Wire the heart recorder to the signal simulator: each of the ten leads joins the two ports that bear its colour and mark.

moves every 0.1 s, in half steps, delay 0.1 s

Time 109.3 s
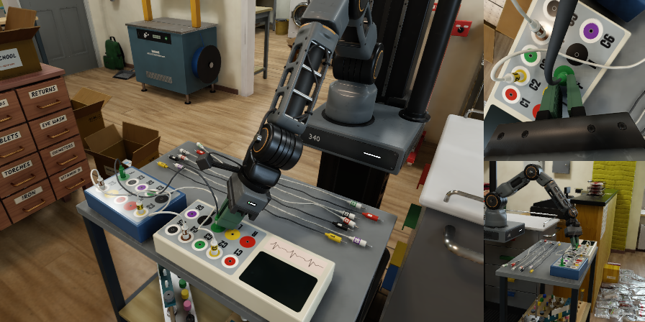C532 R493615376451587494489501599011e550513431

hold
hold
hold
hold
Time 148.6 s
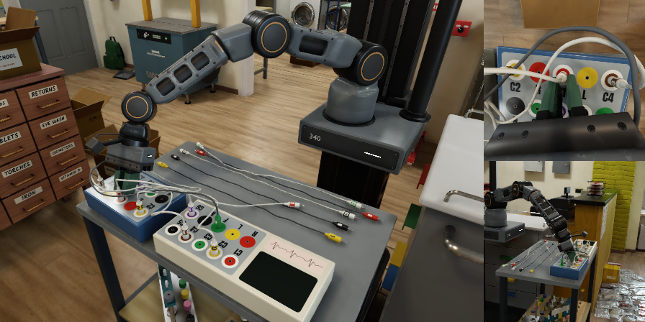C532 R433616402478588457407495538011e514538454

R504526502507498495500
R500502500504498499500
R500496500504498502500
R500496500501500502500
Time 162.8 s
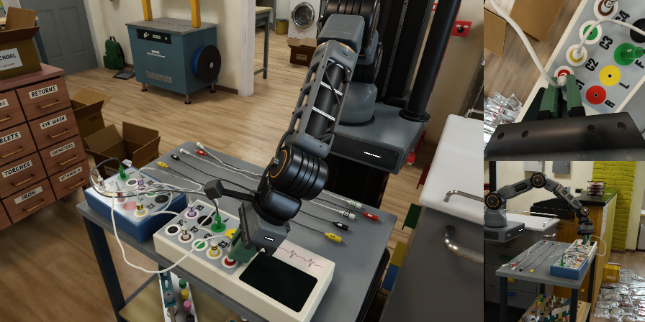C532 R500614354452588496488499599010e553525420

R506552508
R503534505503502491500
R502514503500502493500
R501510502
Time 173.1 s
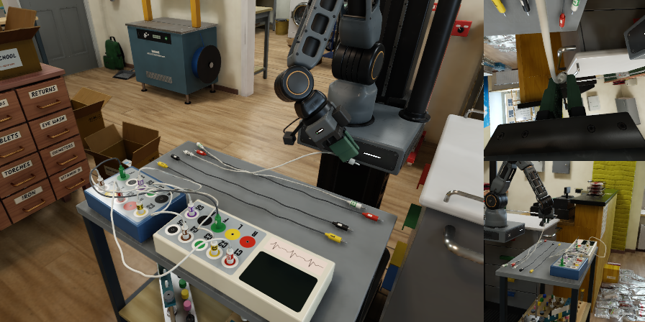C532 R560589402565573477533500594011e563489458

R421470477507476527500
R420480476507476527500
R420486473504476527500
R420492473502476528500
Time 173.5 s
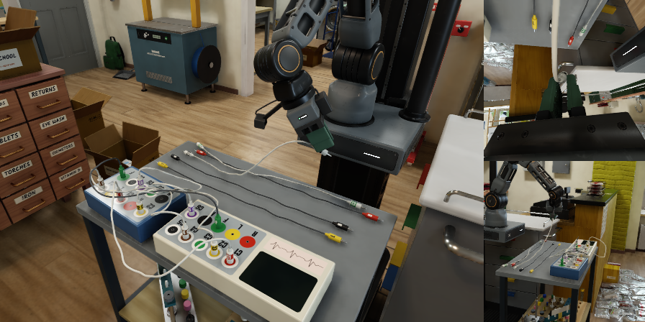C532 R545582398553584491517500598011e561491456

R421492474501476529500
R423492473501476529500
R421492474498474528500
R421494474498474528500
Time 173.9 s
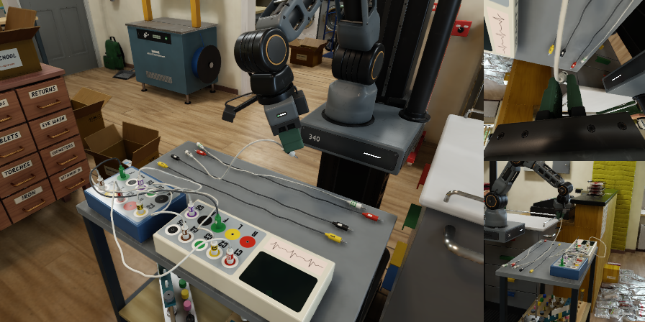C532 R526579392533594501498500600011e557495450

R422494476495476528500
R422494476495476528500
R421494477494474526500
R421496477492474527500
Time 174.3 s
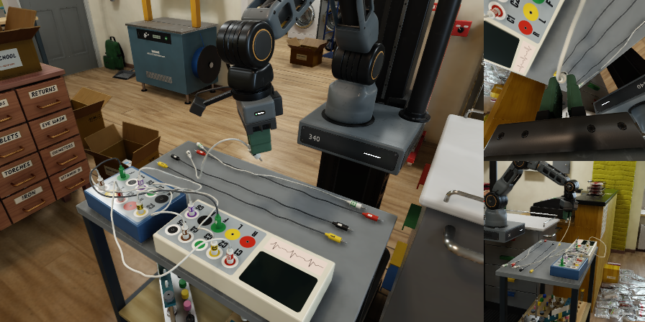C532 R508577387513599503479500598011e553498446

R422496479491476528500
R422496479489476527500
R422502479488476525500
R422514479487474526500
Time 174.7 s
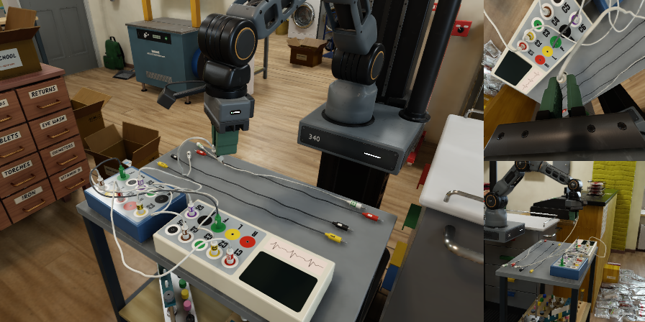C532 R493576383495600499464499593011e549502444

R425526479486474525500
R434548483486478525500
R448574485482482527500
R468594488483486524500
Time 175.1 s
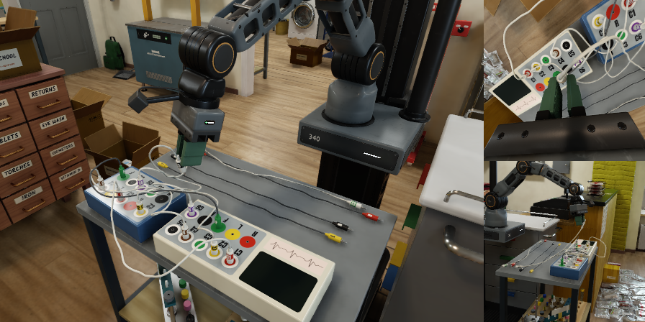C532 R475582378476596485446499584011e544507443

R483602493485492520500
R491598494489498512500
R495586496495500506500
R498558497497500502500
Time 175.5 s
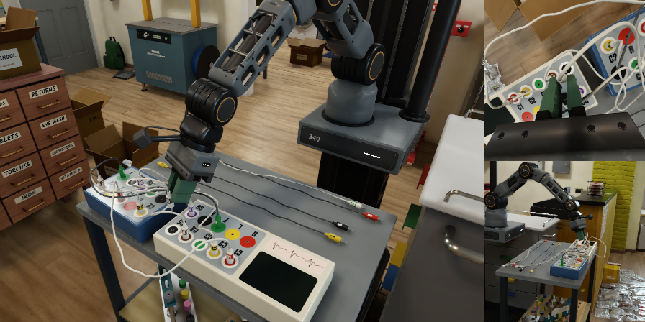C532 R470599376464590474441499581011e539512440

R499526498
hold
hold
hold
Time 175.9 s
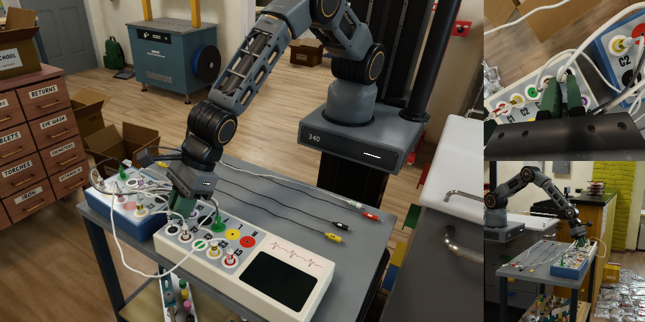C532 R469609375462588472441500581011e537516438

hold
R501502502
R501506502
R500510503
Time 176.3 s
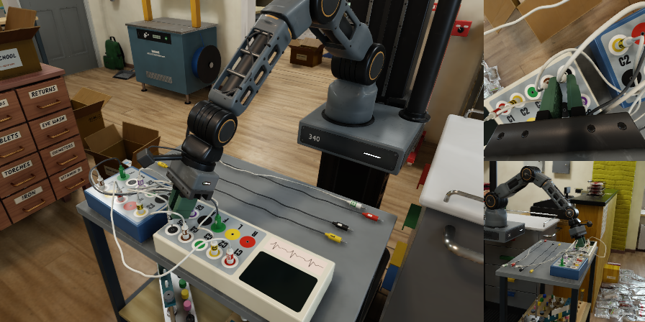C532 R469609375462588472441500581011e537516438

R500512503
R498514501
R500514500
R500514500
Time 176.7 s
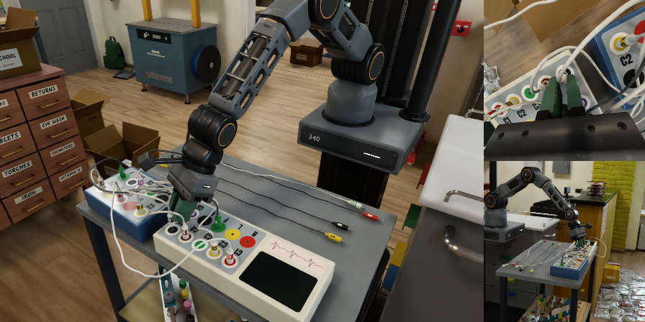C532 R469612376462588472441500581011e537517438

R500518500
R500522500
R501522502
hold
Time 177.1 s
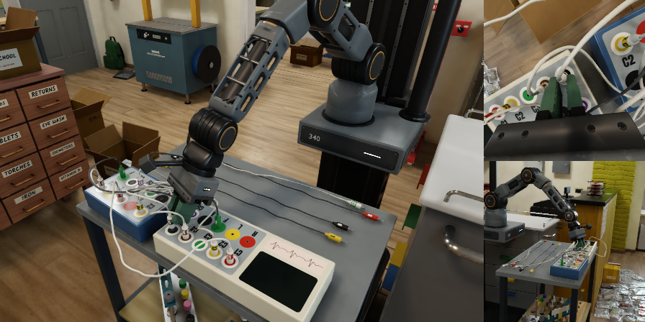C532 R469613376461588471441500581011e536518437

hold
R504522502505500497500
R504528502
R505536504505500494500
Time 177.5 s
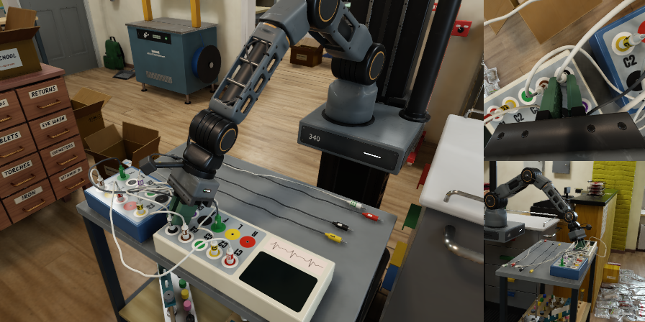C532 R469614376461587471441500581011e536518437

R506544505506500491500
R506552505508500490500
R507558507
R506548505
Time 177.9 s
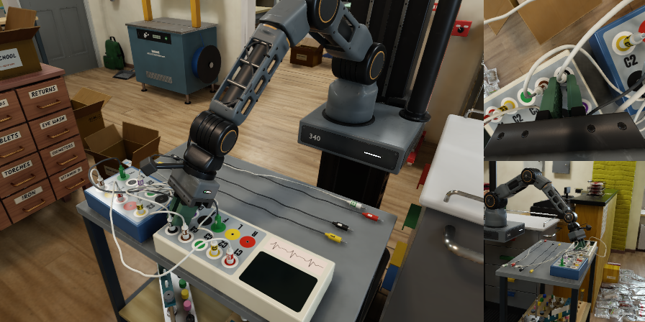C532 R469616376461588472441500581012e535520436

R506542505
R504522502505500494500
R502502499505500497500
R502498499503500498500
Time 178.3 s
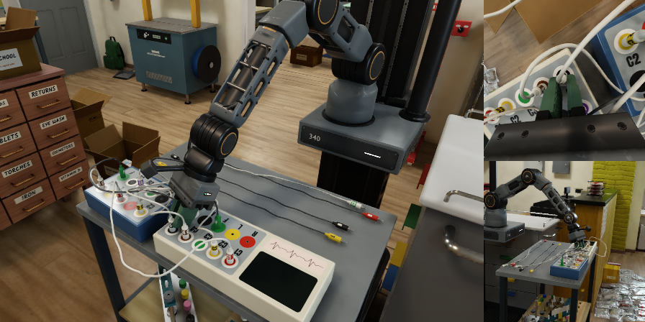C532 R469616376461588471441500581011e536519436

R502496499
hold
hold
R502496499500498500510
hold
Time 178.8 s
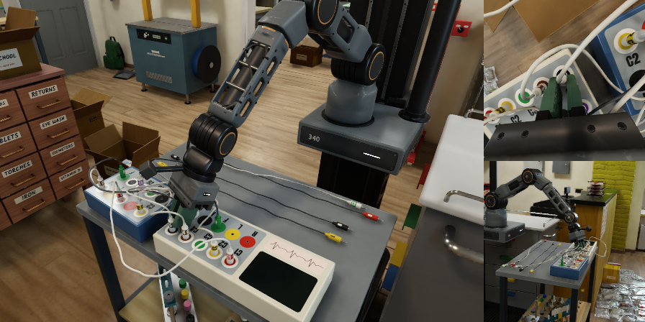C532 R469616376462588473441499581011e536519436

hold
hold
hold
hold
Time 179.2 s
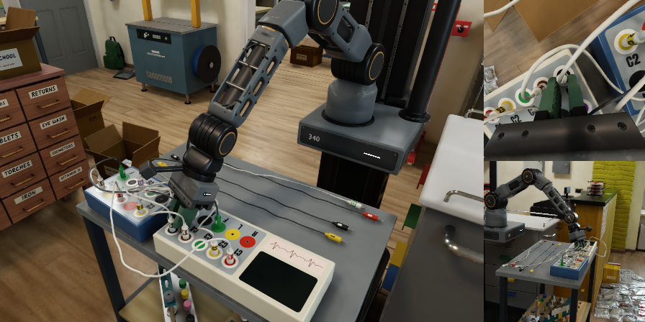C532 R469615375462588473441499580018e536519436

R505480507500500497500
R514442512504500492500
R521410517510500486500
R525398519515500480500
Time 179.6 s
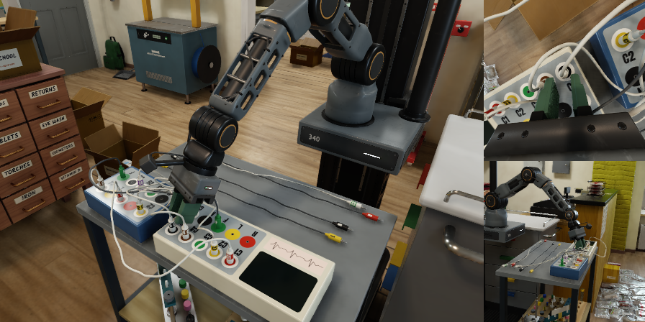C532 R471610376464590474441500580021e538515438

R524398524521498473500
R521402537523496470500
R514422551522488472500
R503452564520478476500
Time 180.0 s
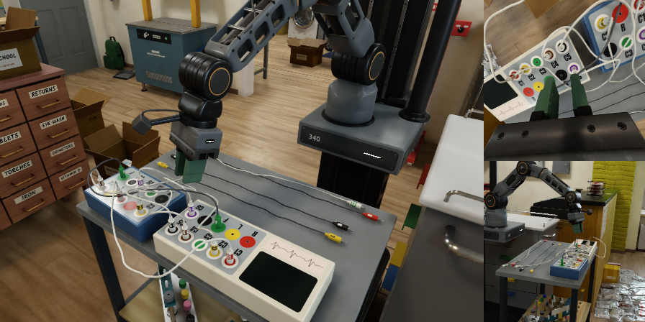C532 R476588382481597486439500579021e542507444

R496478568518472480500
R492496569517470483500
R490506566517468486500
R486510561517468486500
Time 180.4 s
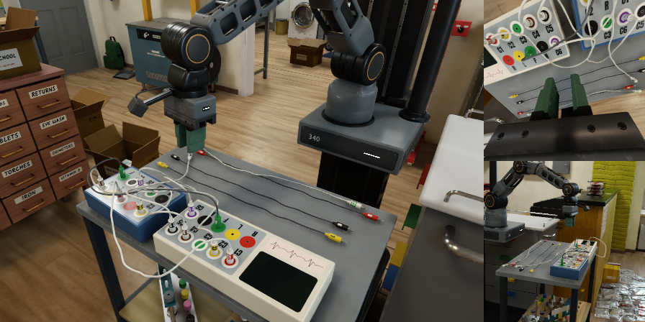C532 R476581396497600497425500566021e540506448

R485514562518468487500
R484516560519468489500
R487516558520468491500
R487516558520468491500
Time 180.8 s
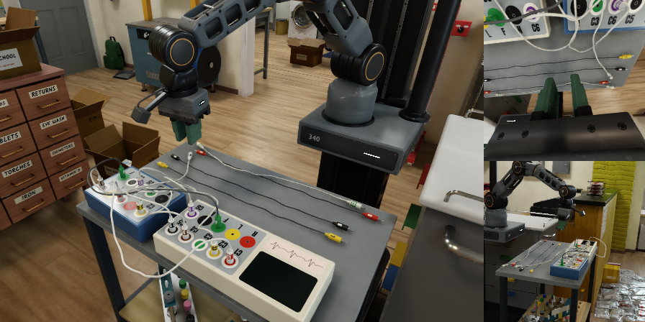C532 R472584410506599511411500546021e536508450

R485516559521468492500
R484516557521470495500
R486516556521470495500
R486516556522468497500
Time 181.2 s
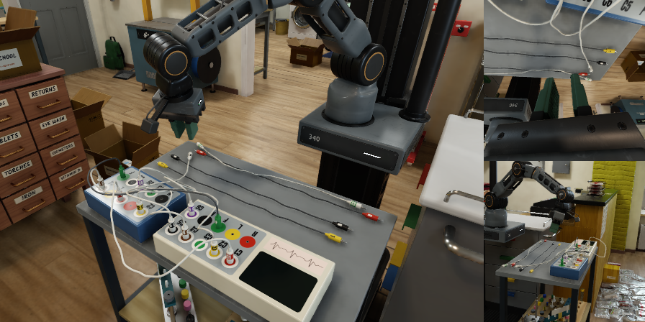C532 R469588422506596528403500524021e533510451

R486516556520468498500
R485516555522468500500
R485516555523468501500
R485516555523468501500
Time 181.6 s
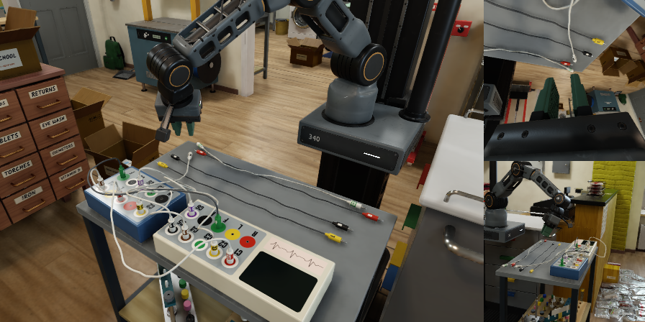C532 R466591433501591541400500503021e532510452

R486516554521468502500
R486516554521468505500
R488518552521468505500
R488518552519468506500
